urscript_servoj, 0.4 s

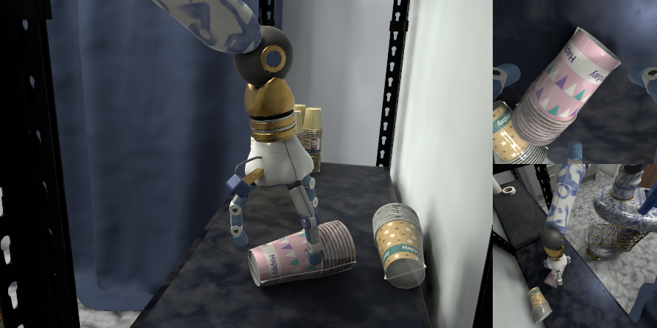R joints -47 64 28 71 -31 42 -96, 332 558 66, 2 18 -98, -100 6 -1, 120, tips 0 -68 147, 58 34 147, -58 34 147. Torso joints 345. Camera 810 238 343, -85 44 -29, 46 89 2
servoj([-0.8154, 1.1145, 0.4923, 1.2395, -0.5478, 0.7362, -1.6806])
rq_move(41)
set_thumb([0.000, -0.068, 0.147])
set_index([0.058, 0.034, 0.147])
set_middle([-0.058, 0.034, 0.147])
set_torso([0.345])

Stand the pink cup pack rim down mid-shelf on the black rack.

servoj([-0.8340, 1.1790, 0.4762, 1.1946, -0.5625, 0.7066, -1.6780])
rq_move(92)
set_thumb([0.000, -0.058, 0.147])
set_index([0.043, 0.025, 0.147])
set_middle([-0.043, 0.025, 0.147])
